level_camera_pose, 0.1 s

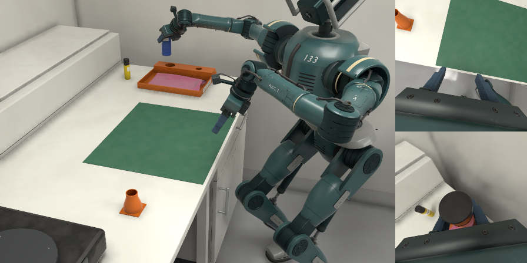R -151 647 1995, -47 64 61, 79 0 61, 44. L 72 657 1196, -44 88 14, 30 0 95, 70. Base. Camera 824, 0 50 87, 100 -1 0
R462662749453564561579500561044 L518664549456588514530500595070 B500500500

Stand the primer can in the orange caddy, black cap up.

R465662753452564560578500562034
